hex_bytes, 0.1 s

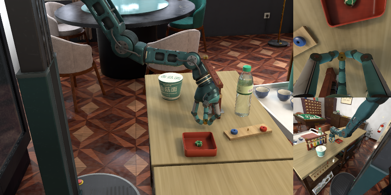R 207 657 1066, 0 100 0, -74 0 67, 19, tips 0 -19 152, 15 9 152, -15 9 152. Base. Camera 1492, -2 46 89, 100 4 0

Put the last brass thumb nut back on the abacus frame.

7E07FE7258017FD79EF88800800800800800800800800800800800800
